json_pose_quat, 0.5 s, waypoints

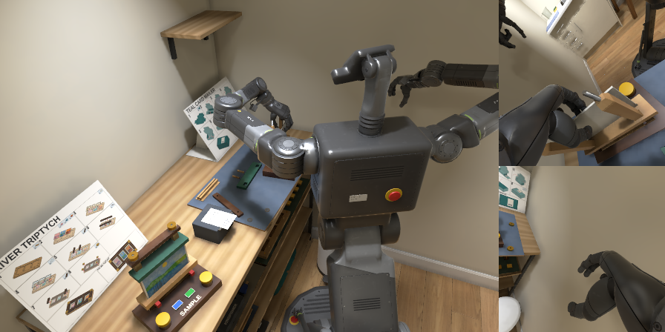R 459 -292 1178, 25 6 -97, 95 20 26, 57, tips 15 11 124, 24 83 125, 7 83 125, -10 40 66, -21 39 60. L 543 174 1038, 18 -5 -98, 40 92 2, 21, tips 15 -29 124, 24 -65 125, 7 -65 125, -10 -40 66, -21 -40 59. Base. Camera -832 349 1860, 80 -1 -59, -6 -100 -7
{"right": {"position": [0.459, -0.292, 1.178], "rotation": [0.081, 0.625, 0.770, 0.102], "gripper": 0.057, "thumb": [0.015, 0.011, 0.124], "index": [0.024, 0.083, 0.125], "middle": [0.007, 0.083, 0.125], "ring": [-0.010, 0.040, 0.066], "little": [-0.021, 0.039, 0.060]}, "left": {"position": [0.543, 0.174, 1.038], "rotation": [0.092, 0.205, 0.974, -0.008], "gripper": 0.021, "thumb": [0.015, -0.029, 0.124], "index": [0.024, -0.065, 0.125], "middle": [0.007, -0.065, 0.125], "ring": [-0.010, -0.040, 0.066], "little": [-0.021, -0.040, 0.059]}, "base": [0.000, 0.000, 0.000]}

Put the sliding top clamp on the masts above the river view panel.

{"right": {"position": [0.459, -0.292, 1.177], "little": [-0.022, 0.039, 0.059]}, "left": {"position": [0.546, 0.229, 1.107], "rotation": [0.080, 0.220, 0.972, -0.012], "gripper": 0.057, "thumb": [0.015, -0.010, 0.124], "index": [0.024, -0.083, 0.125], "middle": [0.007, -0.083, 0.125]}}
